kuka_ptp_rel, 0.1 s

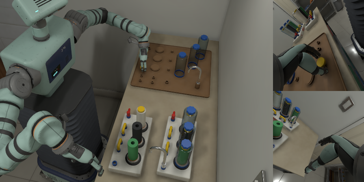R joints 39 74 10 109 114 -123 68, 470 -403 1128, 0 0 -100, 100 0 0, 81, tips 13 -10 103, 18 89 104, 3 90 105. L joints -7 65 6 111 115 -77 -30, 356 380 844, 0 0 -100, -50 87 0, 46, tips 13 -10 105, 18 -68 105, 3 -69 106. Torso joints 242. Base. Camera 764 -700 1906, -26 62 -74, 93 38 0

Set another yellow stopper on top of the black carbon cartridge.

L: GRIP(36.6)
L: SET_thumb({thumb_x 0.0, thumb_y -2.0, thumb_z 0.0})
L: SET_index({index_x 0.0, index_y 2.0, index_z 0.0})
L: SET_middle({middle_x 0.0, middle_y 2.0, middle_z 0.0})
